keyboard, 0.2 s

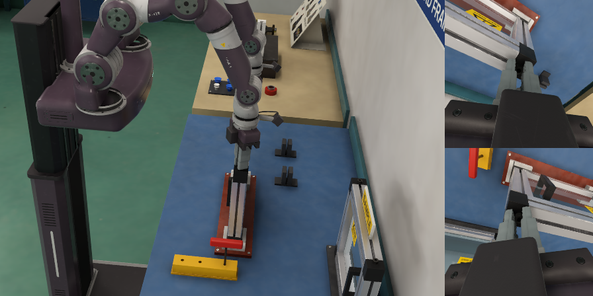R 102 884 1261, -1 100 1, -38 -1 92, 12. L 130 883 1561, 0 100 0, -25 0 97, 12. Base. Camera 1191, 3 55 83, 100 -6 0

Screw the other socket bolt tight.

R> a1 w1 e12 z15 L> d1 r1 s1 e12 z15
